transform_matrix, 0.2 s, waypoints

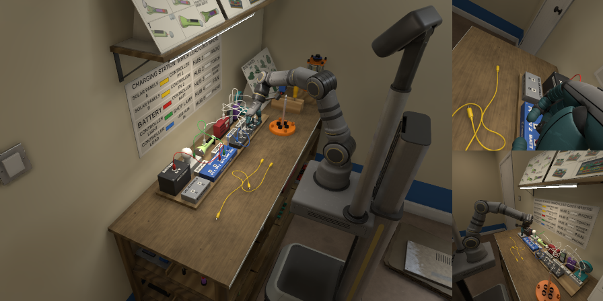R 436 -53 235, -20 9 -98, 42 91 0, 13, tips 14 22 91, 14 57 92, 6 37 62. Base. Camera 10 1081 1002, 36 -72 -60, -89 -45 0
matrix: -0.886 0.417 -0.201 0.436 0.407 0.909 0.092 -0.053 0.221 -0.001 -0.975 0.235; gripper: 0.013; thumb: 0.014 0.022 0.091; index: 0.014 0.057 0.092; middle: 0.006 0.037 0.062
base: 0.000 0.000 0.000

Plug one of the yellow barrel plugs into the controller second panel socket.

matrix: -0.927 0.245 -0.283 0.428 0.235 0.970 0.069 -0.053 0.292 -0.002 -0.956 0.227; thumb: 0.014 0.021 0.090; index: 0.014 0.057 0.091; middle: 0.006 0.036 0.062
